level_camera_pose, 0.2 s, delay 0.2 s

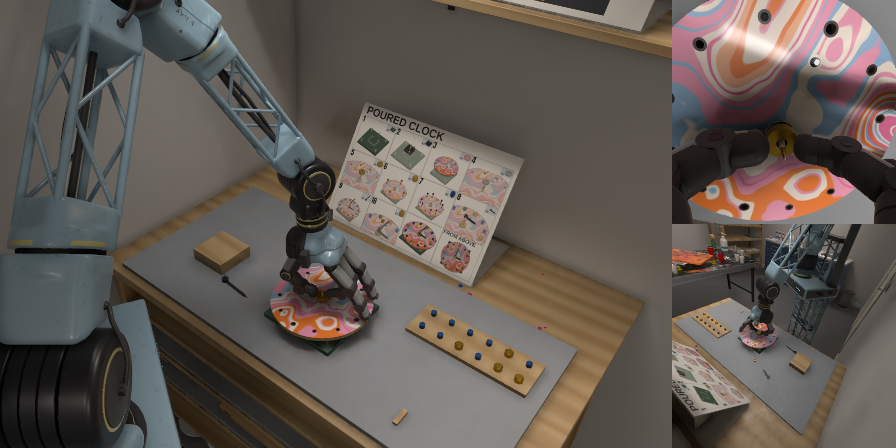R -7 854 912, 12 99 -4, 95 -12 -30, 17, tips 0 -23 158, 30 95 176, 0 17 160, -30 96 176. Camera 1778, 1 59 80, 100 -2 0
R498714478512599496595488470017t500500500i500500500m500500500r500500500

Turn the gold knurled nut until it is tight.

R498714478505599489543487411002t500506497m500487494r500500499
